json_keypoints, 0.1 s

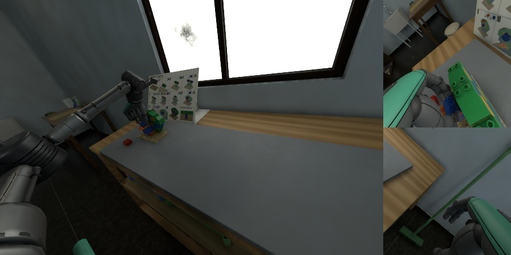R 402 -426 220, 0 0 -100, 100 8 0, 54, tips 15 12 124, 24 81 126, 7 81 125, -10 40 66, -21 39 59. L 554 602 105, 2 0 -100, -4 -100 0, 26, tips 15 -25 124, 23 -66 125, 6 -66 125, -10 -42 56, -22 -42 51. Base. Head 35 12. Camera 253 52 343, 66 56 -50, 53 -82 -22
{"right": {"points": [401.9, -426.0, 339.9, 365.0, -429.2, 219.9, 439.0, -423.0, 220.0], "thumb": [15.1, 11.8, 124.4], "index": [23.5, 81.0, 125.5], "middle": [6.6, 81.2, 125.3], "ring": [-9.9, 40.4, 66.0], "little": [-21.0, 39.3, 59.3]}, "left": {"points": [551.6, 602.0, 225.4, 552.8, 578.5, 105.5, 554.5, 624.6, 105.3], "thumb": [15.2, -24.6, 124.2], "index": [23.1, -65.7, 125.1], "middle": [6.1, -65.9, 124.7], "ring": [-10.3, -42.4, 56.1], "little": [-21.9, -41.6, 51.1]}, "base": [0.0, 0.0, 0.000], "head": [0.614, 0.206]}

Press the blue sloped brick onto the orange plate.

{"right": {"points": [403.2, -424.7, 340.4, 366.1, -428.1, 220.4, 440.3, -421.8, 220.4], "thumb": [15.2, 11.6, 124.3], "index": [23.5, 81.1, 124.9], "middle": [6.6, 81.7, 125.2], "ring": [-10.0, 40.4, 65.4], "little": [-21.4, 39.3, 58.7]}, "left": {"points": [551.8, 602.0, 223.5, 553.1, 578.3, 103.6, 554.8, 624.8, 103.4], "thumb": [15.1, -23.5, 124.2], "index": [23.1, -66.7, 125.0], "middle": [6.3, -66.7, 124.5], "ring": [-10.5, -42.7, 55.9], "little": [-21.5, -41.6, 51.0]}, "base": [0.0, -0.2, 0.000]}
